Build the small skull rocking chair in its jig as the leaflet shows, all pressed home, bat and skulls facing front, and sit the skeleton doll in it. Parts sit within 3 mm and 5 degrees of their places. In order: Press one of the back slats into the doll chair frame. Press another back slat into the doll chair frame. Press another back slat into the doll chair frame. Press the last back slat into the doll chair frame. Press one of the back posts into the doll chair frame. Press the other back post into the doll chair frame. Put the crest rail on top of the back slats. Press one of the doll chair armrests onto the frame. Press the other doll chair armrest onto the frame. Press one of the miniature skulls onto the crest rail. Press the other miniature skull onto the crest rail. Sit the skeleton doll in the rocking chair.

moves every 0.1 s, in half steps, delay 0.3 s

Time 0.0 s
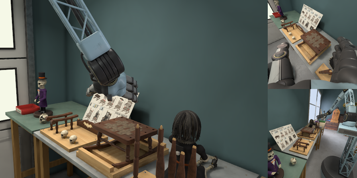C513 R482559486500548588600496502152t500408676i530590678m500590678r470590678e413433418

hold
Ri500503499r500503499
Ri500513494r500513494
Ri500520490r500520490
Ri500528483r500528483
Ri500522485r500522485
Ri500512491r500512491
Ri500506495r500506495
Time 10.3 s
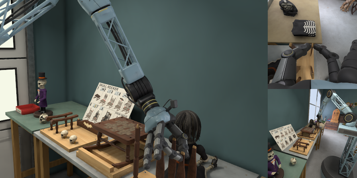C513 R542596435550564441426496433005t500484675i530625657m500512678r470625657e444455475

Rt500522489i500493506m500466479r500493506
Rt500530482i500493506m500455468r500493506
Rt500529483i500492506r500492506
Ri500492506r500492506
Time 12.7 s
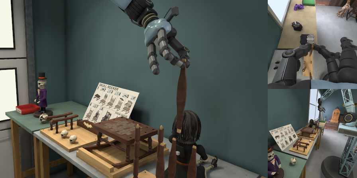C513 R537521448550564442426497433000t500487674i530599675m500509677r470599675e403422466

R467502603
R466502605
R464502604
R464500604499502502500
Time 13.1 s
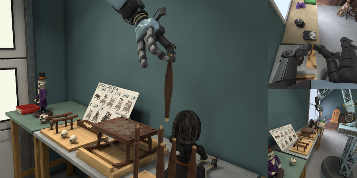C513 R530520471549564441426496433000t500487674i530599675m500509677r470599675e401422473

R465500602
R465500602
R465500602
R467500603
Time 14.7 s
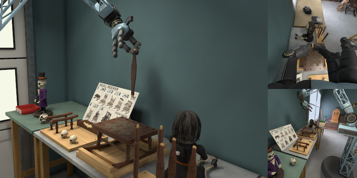C513 R500523561547565439424494435000t500487674i530599675m500509677r470599675e408439512

R488596542
R489592530500500500500
R493582519
R495562509
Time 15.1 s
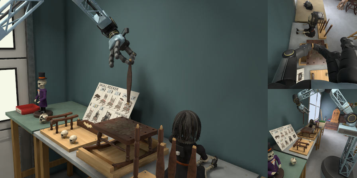C513 R495541574546564439424493435000t500487674i530599675m500509677r470599675e412450524

R499542502
R500522500
hold
hold
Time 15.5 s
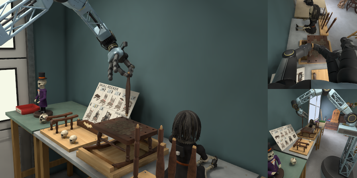C513 R494555577546564439424493435000t500487674i530599675m500509677r470599675e415456529

hold
hold
R502502499
R506504500
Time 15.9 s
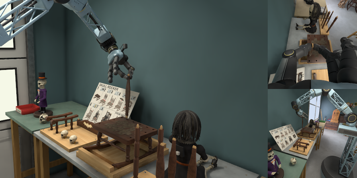C513 R494556577546564439424493435000t500487674i530599675m500509677r470599675e415456529

R506508500
R502510499
R498508499
R498508499
R500508500
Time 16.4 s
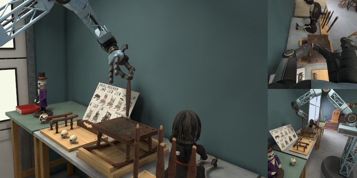C513 R495557577546564439424493435000t500487674i530599675m500509677r470599675e416457529

R500508500
R500504500
hold
hold
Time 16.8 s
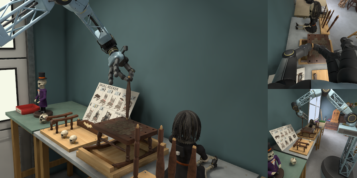C513 R495559577546564439424493435000t500487674i530599675m500509677r470599675e416458530

R501510498
R501520498
R503524497
R503522497
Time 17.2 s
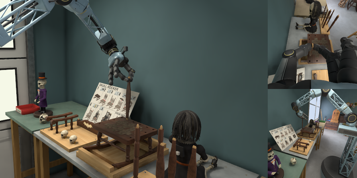C513 R495560577546564439424493435000t500487674i530599675m500509677r470599675e416458530

hold
R503520497
hold
hold
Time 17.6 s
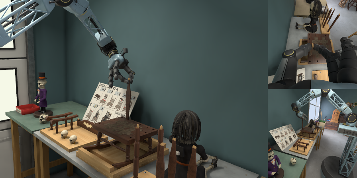C513 R495562577547564439424494435000t500488674i530599675m500509677r470599675e417459531

hold
R501510498e495502505
R500502500
R500498500
R502494499
R502494499
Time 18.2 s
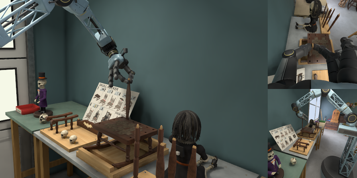C513 R495562577547564439424494435000t500488674i530599675m500509677r470599675e416459531

hold
hold
R500500500t500522489m500465479
R500502500t500508497m500487495
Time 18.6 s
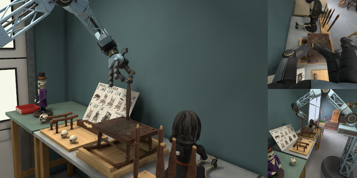C513 R495562577546564439424493435000t500487674i530599675m500509677r470599675e416459531

Rt500499500m500499500
Rm500500499
R501492496t500500499m500500499
R504480493t500500499m500500499
R510458486t500498500m500502500
R518446474t500492500i500508495m500508500r500508495
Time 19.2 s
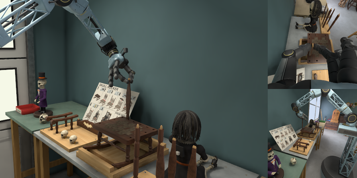C513 R495561577546564439424493435003t500485674i530599675m500512677r470599675e416459531

R528460446502500501500t500491501i500514491m500509501r500514491
R538486417t500494501i500519487r500519487
R544504402502500501500i500515489r500515489
R544510402t500499501i500511491r500511491
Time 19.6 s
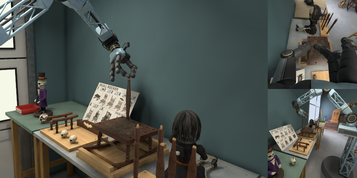C513 R499552571546565439424494435015t500480674i530606671m500518677r470606671e415453524

R542512404501498502500i500507494r500507494
R544512404
R544512402504500501500
R542510404504500501500
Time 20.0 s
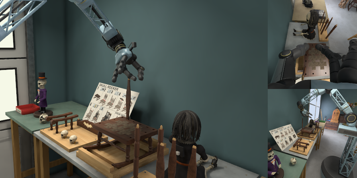C513 R509554550546566440425494435021t500477675i530622659m500521678r470622659e417446513

R542510404i500501499r500501499
R544512404501500502500
R544512404
R542512402504500501500
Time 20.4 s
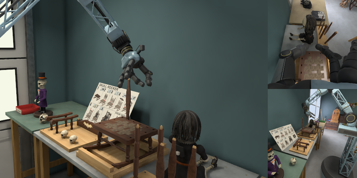C513 R518556528546567442425494434021t500477676i530624657m500521678r470624657e420442502

R542512402
R542510402502498501500
R544512404502498501500
R544510404502500501500
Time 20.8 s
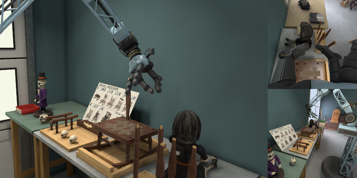C513 R527559507545569443425495434021t500477676i530624657m500521678r470624657e423440492

R542512404504500501500
R542512404
R542512402502498501500
R544512402
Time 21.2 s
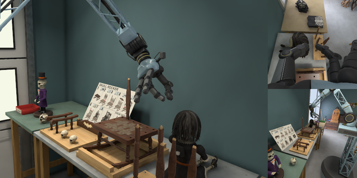C513 R537562486545570444425495434021t500477676i530624657m500521678r470624657e426440483

R544512404502500501500
R541514406504500501500
R540530411
R536552423502498501500e537530479
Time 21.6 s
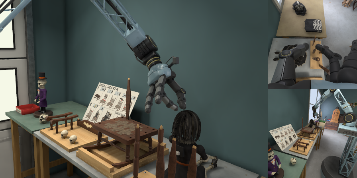C513 R546565465544571446426495433021t500477676i530624657m500521678r470624657e431441474

R527578449
R515592475
R507592490
R505580497
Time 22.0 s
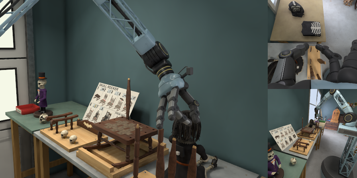C513 R553576449544573447426496433021t500477676i530625657m500521678r470624657e439448469

R500560500
R499542502
R499522502
hold
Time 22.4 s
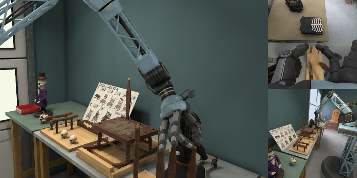C513 R555593447544572447426496433021t500477676i530625657m500521678r470624657e447457472

hold
hold
hold
R498500499t500501500m500499500
Rt500505500m500495500
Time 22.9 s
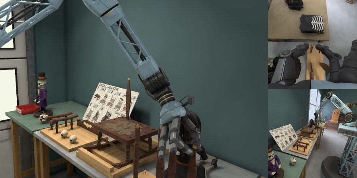C513 R555596447544572447426496432021t500477676i530625657m500521678r470624657e448459472

R498498499
Rt500505500m500495500
Rt500505500m500495500
Rt500504500m500495500
Rt500504500m500495500
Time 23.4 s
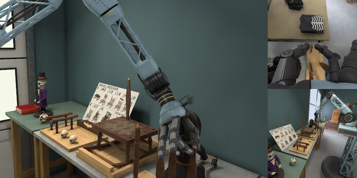C513 R554596447544572447426496432012t500481676i530625657m500516678r470624657e448459472

Rt500505500m500495500
Rt500499500m500499500
Rt500511495i500497503m500482491r500497503
Rt500522488i500494505m500465479r500494505
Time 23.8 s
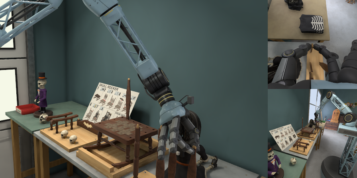C513 R554595447544572447426496432003t500485676i530625657m500512679r470624657e448459472

Rt500531482i500493506m500455468r500493506
R500500500i500492506r500492506
Ri500492506r500492506
R500496500i500492506r500492506
R500478500i500492505m500456470r500492505
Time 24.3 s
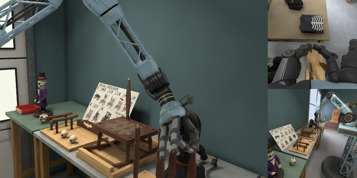C513 R554596447544572447426496432000t500487674i530618663m500509677r470618663e448459472

R500456500i500492505r500492505
R498432499i500492505r500492505
R500416500i500492505r500492505
R499402502i500492504r500492504
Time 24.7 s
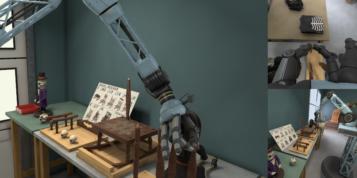C513 R555591447544572447426496433000t500487674i530608669m500509677r470608669e446456471

R500392500
R500388500i500495502r500495502
R501388498
R500390500
